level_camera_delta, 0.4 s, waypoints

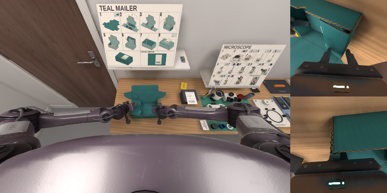R 105 751 332, -1 83 55, -100 0 -2, 9. L -94 697 326, 33 74 59, -91 42 -3, 48. Base. Head 0 60. Camera 773, 0 87 50, 100 0 0

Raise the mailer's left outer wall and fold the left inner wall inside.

R500507501503500501499 L504512500499501532492 B500500500 E500500
